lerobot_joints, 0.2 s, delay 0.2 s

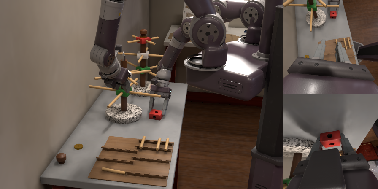R joints 6 94 16 42 37 49 35, 477 -133 20, -17 47 -86, -94 -34 0, 57. L joints 32 27 44 97 65 47 8, 384 215 272, 21 -65 -73, -97 -21 -9, 34. Torso joints 872. Base. Camera -474 1156 763, 58 -72 -38, -77 -63 1
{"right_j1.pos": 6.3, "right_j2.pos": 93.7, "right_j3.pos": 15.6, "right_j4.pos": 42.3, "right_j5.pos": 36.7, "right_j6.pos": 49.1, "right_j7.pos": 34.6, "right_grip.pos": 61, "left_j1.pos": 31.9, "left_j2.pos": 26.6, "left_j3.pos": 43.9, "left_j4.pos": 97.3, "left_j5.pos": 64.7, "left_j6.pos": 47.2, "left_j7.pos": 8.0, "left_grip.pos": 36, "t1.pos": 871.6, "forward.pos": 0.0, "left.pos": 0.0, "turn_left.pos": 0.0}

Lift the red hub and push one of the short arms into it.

{"right_j1.pos": 7.7, "right_j2.pos": 81.1, "right_j3.pos": 21.7, "right_j4.pos": 52.3, "right_j5.pos": 40.3, "right_j6.pos": 45.4, "right_j7.pos": 32.7, "right_grip.pos": 50, "left_j1.pos": 31.9, "left_j2.pos": 26.6, "left_j3.pos": 43.9, "left_j4.pos": 97.4, "left_j5.pos": 64.7, "left_j6.pos": 47.2, "left_j7.pos": 8.0, "left_grip.pos": 36, "t1.pos": 871.6, "forward.pos": 0.1, "left.pos": 0.0, "turn_left.pos": 0.0}
